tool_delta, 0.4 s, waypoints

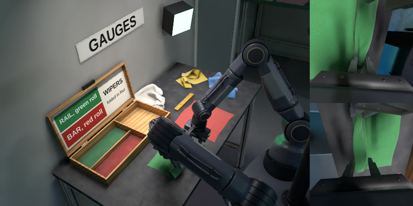R 117 1006 955, -12 99 8, -82 -14 55, 38. L 38 1039 856, 34 91 -23, 76 -41 -51, 19. Base. Camera 1068, -4 62 79, 100 7 0

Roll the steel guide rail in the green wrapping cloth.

R500489503470500500500 L500498498468500500494 B500500500
